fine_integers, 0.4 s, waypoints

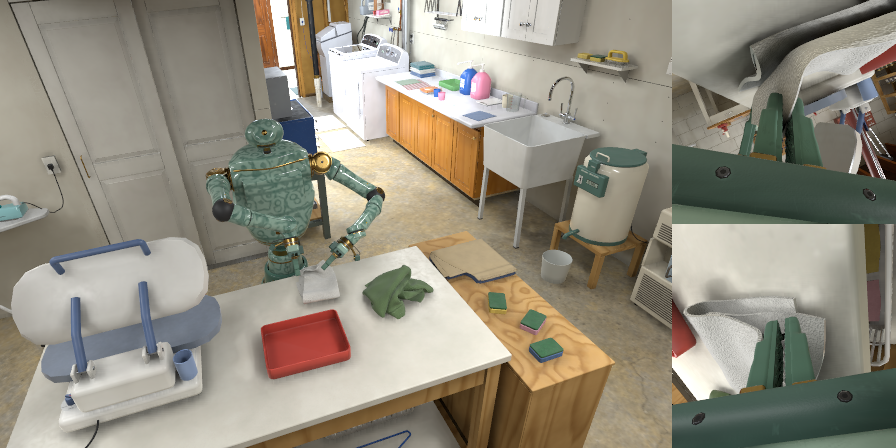R 457 21 42, 57 1 -82, -82 0 -57, 5. L 470 137 55, 32 -82 -47, 83 0 56, 5. Base. Camera 1965 -99 1162, -84 17 -51, 25 97 -8
45686,2059,4227,-18692,18675,-5787,453,47047,13669,5479,16796,12144,-3109,512,0,0,0

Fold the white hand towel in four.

45295,1867,4140,-18722,18700,-5788,0,46768,13915,5419,16794,12108,-3049,422,2,0,0
